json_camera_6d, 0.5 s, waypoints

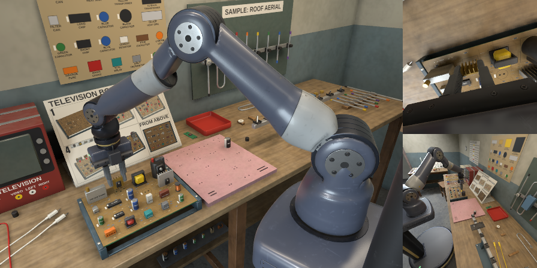R -251 135 833, 4 88 47, 82 -30 49, 31. Base. Camera 564, -4 -88 -47
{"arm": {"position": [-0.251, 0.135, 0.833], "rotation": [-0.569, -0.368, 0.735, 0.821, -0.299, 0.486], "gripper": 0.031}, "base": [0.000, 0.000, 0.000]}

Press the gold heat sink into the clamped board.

{"arm": {"position": [-0.250, 0.136, 0.834], "rotation": [-0.569, -0.368, 0.735, 0.821, -0.297, 0.487], "gripper": 0.000}, "base": [0.000, 0.000, 0.000]}
